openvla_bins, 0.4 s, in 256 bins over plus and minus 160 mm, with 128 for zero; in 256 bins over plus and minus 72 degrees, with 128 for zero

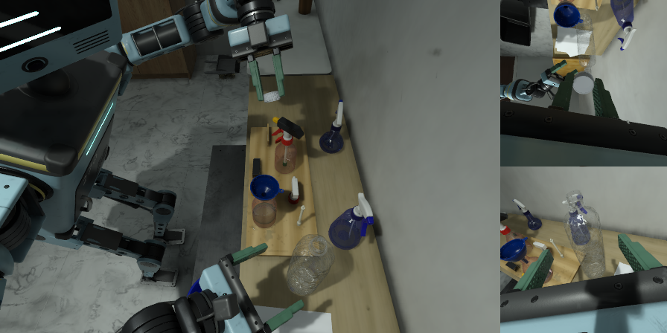R 47 192 451, 82 -18 54, 50 69 -53, 100. L 40 -143 499, 20 97 16, 96 -16 -23, 30. Base. Camera 720, -5 -58 -81

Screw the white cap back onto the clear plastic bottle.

168 124 161 128 127 128 231 128 128 128 128 128 128 0 128 128 128
